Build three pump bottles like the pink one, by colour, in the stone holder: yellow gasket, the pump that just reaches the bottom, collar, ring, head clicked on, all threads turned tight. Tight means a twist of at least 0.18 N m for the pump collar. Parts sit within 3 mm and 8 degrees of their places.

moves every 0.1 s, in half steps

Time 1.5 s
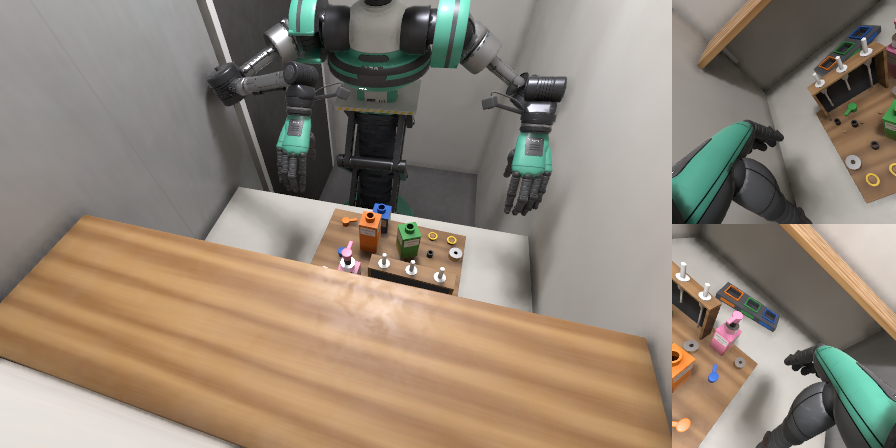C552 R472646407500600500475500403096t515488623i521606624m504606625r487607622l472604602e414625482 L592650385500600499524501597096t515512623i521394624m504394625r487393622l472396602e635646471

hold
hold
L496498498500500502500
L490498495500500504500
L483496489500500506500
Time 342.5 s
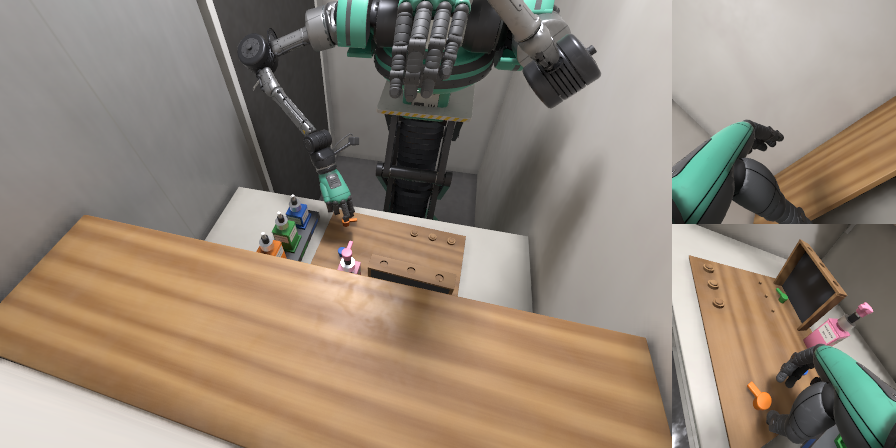C552 R493697415501600501538500408038t515521624i523573626m506574625r490540566l478539560e436615501 L519558349485587452525550583096t515512623i521394624m504394625r487393622l472396602e597585396

R510542500t500505500i500497500m500497500r500500499l501500499
R501522502t500501500i500498500m500497500r499500500l501500500
Rt500504499i500497499r500500499l500500499
R500500500t500498500i500501500r500500501l500500501
R500500500t500499500i500501500
Ri500501500
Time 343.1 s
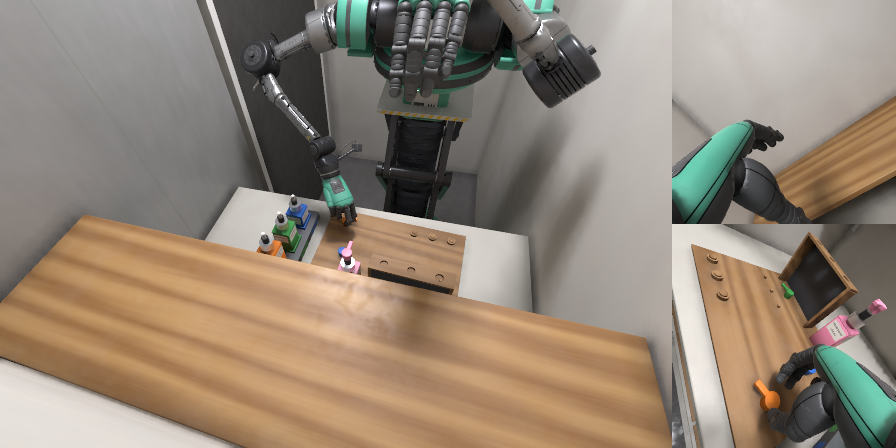C552 R493701416500600500538500408032t515524624i524571625m506571625r490540566l479539559e437619500 L519558349485587452525550583096t515512623i521394624m504394625r487393622l472396602e597585396

hold
hold
R498508501
R498518501
R500522500
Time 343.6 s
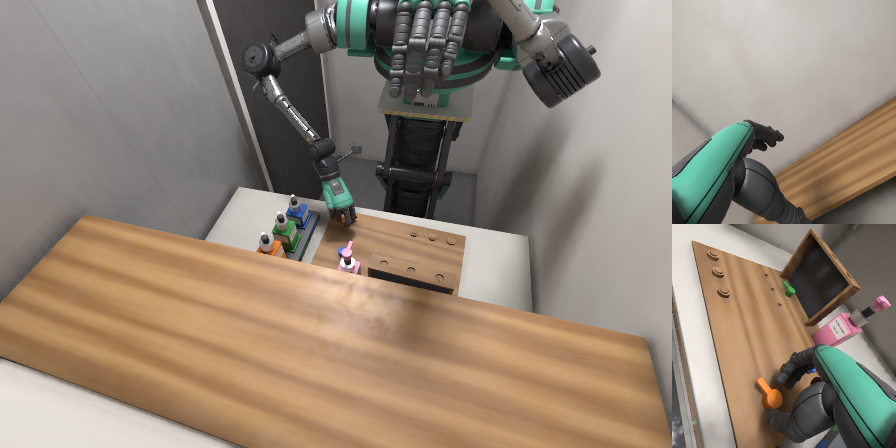C552 R493704416500600500538500408033t515523624i524571625m506571625r490540567l479539560e438620500 L519558349485587452525550583096t515512623i521394624m504394625r487393622l472396602e597585396

R500522500
R500518500
R500514500
hold
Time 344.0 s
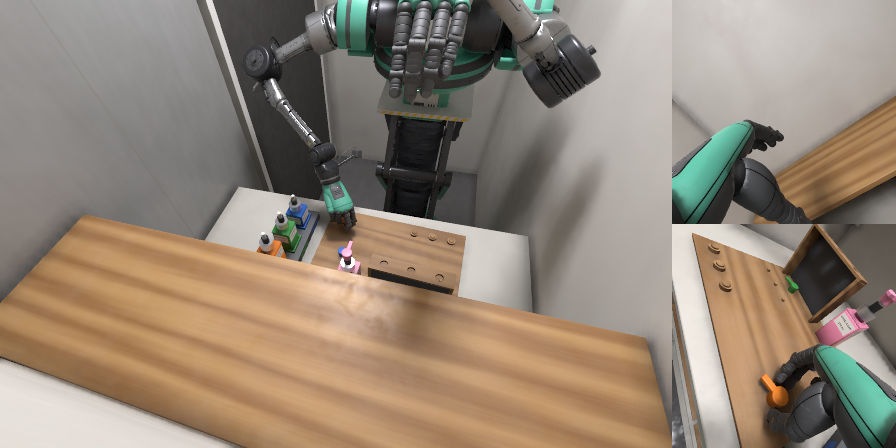C552 R493707416500600500538500408033t515523624i524571625m506571625r490540567l479539560e438622499 L519558349485587452525550583096t515512623i521394624m504394625r487393622l472396602e597585396

hold
hold
Rt500504500i500496500m500495500
hold
Rt500504500m500495500
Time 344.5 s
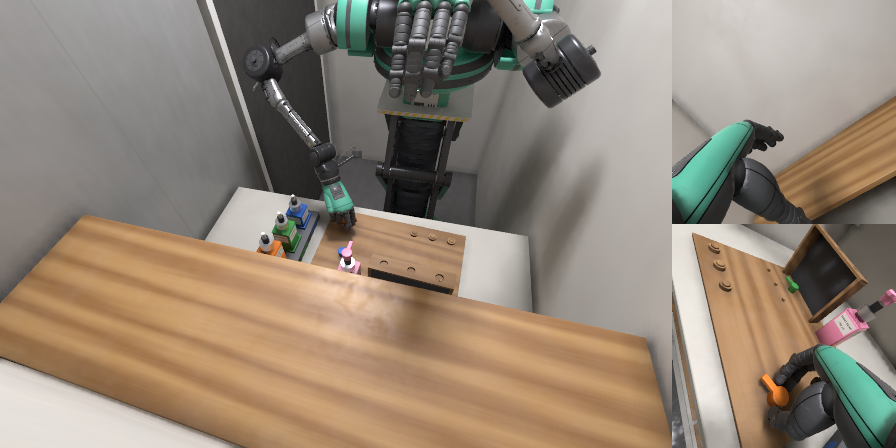C552 R493707416500600500538500408027t515526624i524568625m506567625r490540567l479539560e438622499 L519558349485587452525550583096t515512623i521394624m504394625r487393622l472396602e597585396

Rt500503500i500497500m500495500
Rt500503500i500497500m500495500
Rt500503500i500497500m500495500
Rt500499500i500497500m501500500
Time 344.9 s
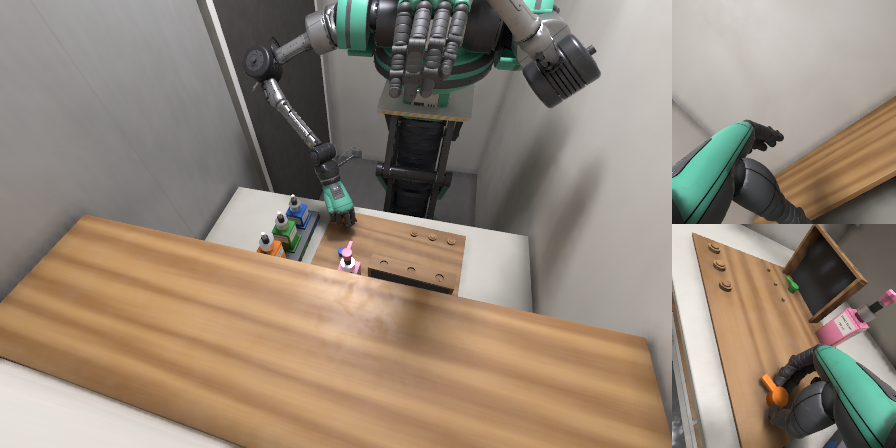C552 R493707416500600500538500408021t515528624i524564625m506563626r490540567l479539560e438622499 L519558349485587452525550583096t515512623i521394624m504394625r487393622l472396602e597585396

Ri500497500
Ri500496500m500501499
Rt500501500i500501500m500499499
Rt500506499i499500500m499497499r500500499l500500499
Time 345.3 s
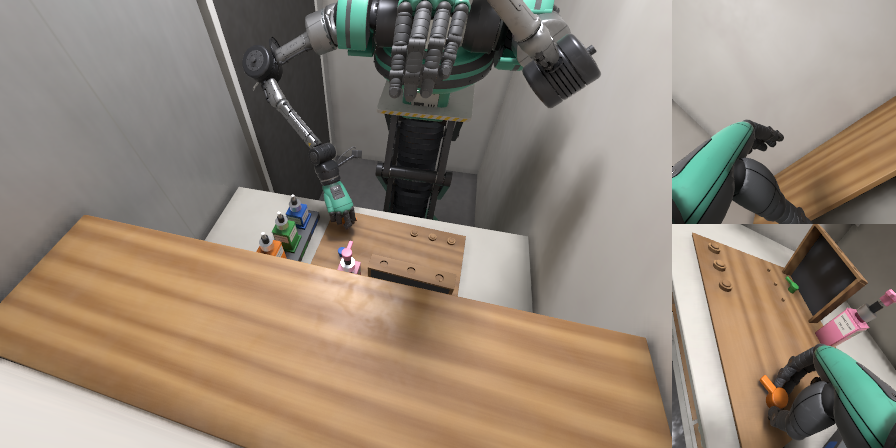C552 R493707416500600500538500408022t515526624i524563625m507563625r490540567l479539560e438622499 L519558349485587452525550583096t515512623i521394624m504394625r487393622l472396602e597585396

Rt500508498m500496499r500500497l501500497
R500498500t500506499i500498500
R500492500i500497499r500500497
R500486500r500500497l500500497
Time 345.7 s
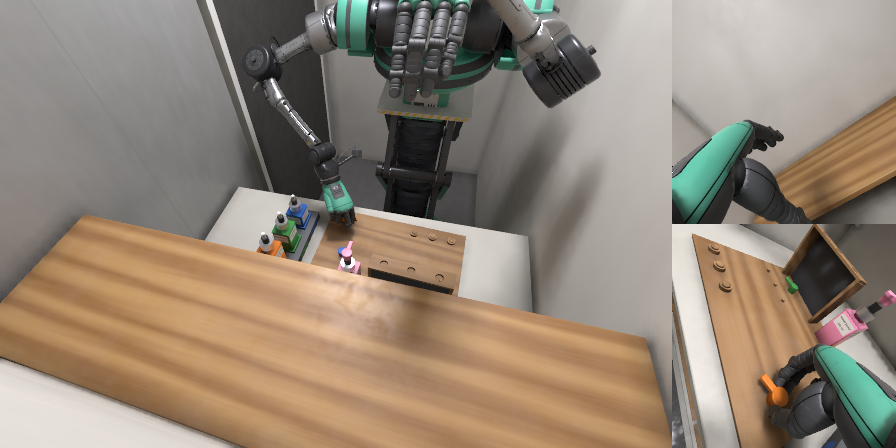C552 R493706416500600500538500408020t515528624i524563625m507563625r490540563l479539557e438622499 L519558349485587452525550583096t515512623i521394624m504394625r487393622l472396602e597585396

R500478500t500506499i500497499m499496499
R500476500r500500497
R500474500l501501498
R501480502r500501498
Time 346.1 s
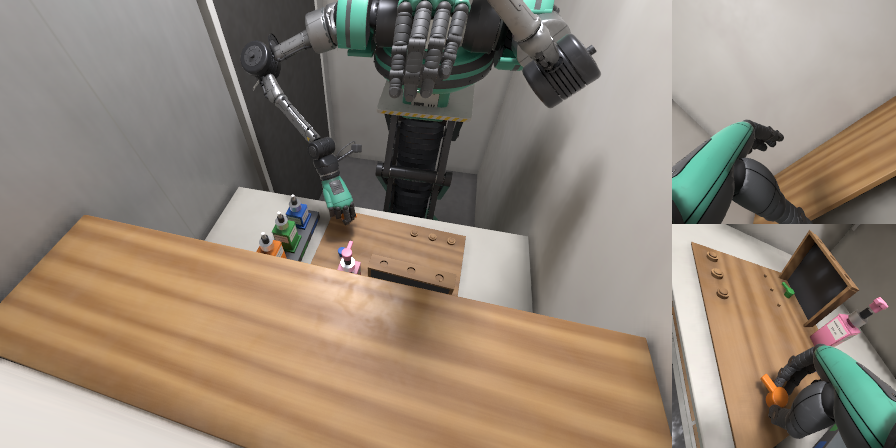C552 R493702415500600500538500408019t515528624i524563625m506562625r490540560l479540554e437620500 L519558349485587452525550583096t515512623i521394624m504394625r487393622l472396602e597585396

Rt500507498r500501498
Ri499497499l500501499
Rr500501498l500501499
Rm500496498
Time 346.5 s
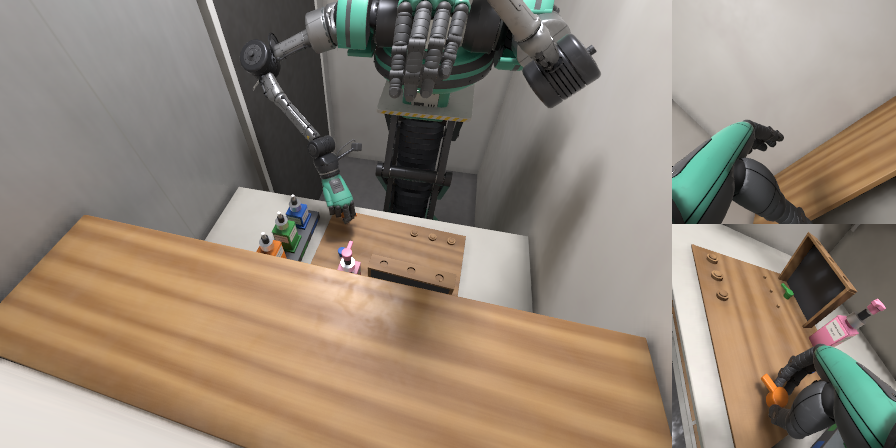C552 R493701416500600500538500408019t515528624i523563625m506562625r490541558l479541553e437619500 L519558349485587452525550583096t515512623i521394624m504394625r487393622l472396602e597585396

R494488495500502500500l500501499
R485472486r500501499
R469456473500506500500t500508499
R453446462500508500500t500508498r499501499l500500499
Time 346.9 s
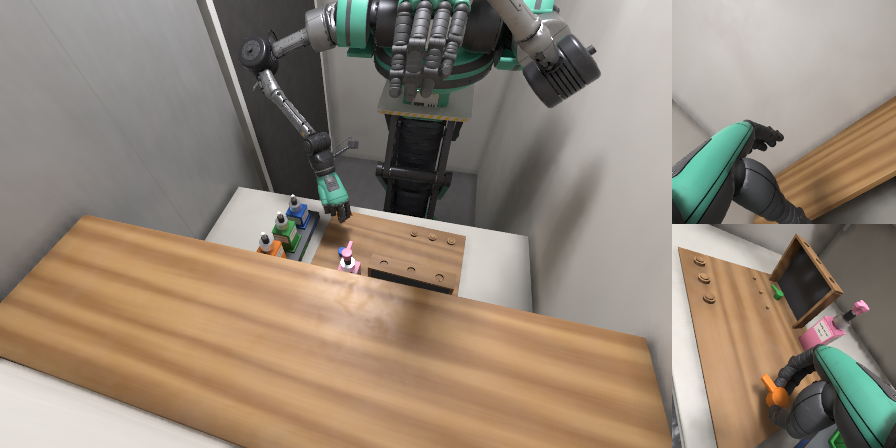C552 R489695412500600500535500406019t515528624i523563625m506562625r490542557l478542552e437617500 L519558349485587452525550583096t515512623i521394624m504394625r487393622l472396602e597585396

R440442454503510500500m500496499
R437440449502510499500i500496499r500501499e493472490
R437440446500512500500r500501499
R436440447498512501500
